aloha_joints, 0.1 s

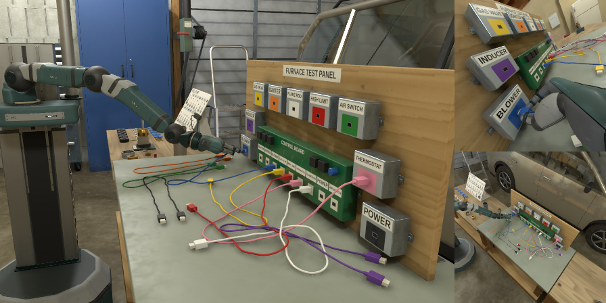R joints -57 84 44 -23 80, 506 749 55, -9 95 -31, 100 9 -2, 2, tips 15 37 123, 15 63 125, 7 45 63. Torso joints 658. Base. Camera 1813 286 395, -92 30 -24, 31 95 0
[-0.994, 1.467, 0.769, -0.397, 1.393, 0.02, 0.015, 0.037, 0.123, 0.015, 0.063, 0.125, 0.007, 0.045, 0.063, 0.658, 0.000, 0.000, 0.000]

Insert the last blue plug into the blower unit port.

[-1.012, 1.493, 0.716, -0.373, 1.386, 0.00, 0.022, 0.075, 0.101, 0.025, 0.020, 0.100, 0.007, 0.045, 0.062, 0.658, 0.000, 0.000, 0.000]
